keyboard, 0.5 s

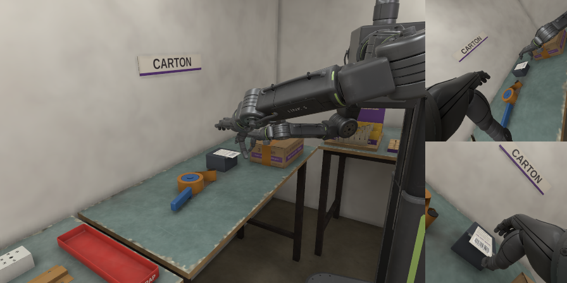R 122 405 1186, -44 84 32, -68 -55 49, 57, tips 13 7 104, 18 76 106, 3 77 105, -11 77 102, -23 79 90. L 55 250 752, -12 94 32, 31 34 -89, 81, tips 13 31 88, 18 -110 90, 4 -111 91, -10 -111 88, -25 -104 72. Base. Camera 531, -1 30 95, 100 4 0

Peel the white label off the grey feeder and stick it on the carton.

R> a22 f34 w16 x25 thumb 0 7 0 index 0 -15 0 middle 0 -11 0 ring 0 -12 0 little 0 -15 2
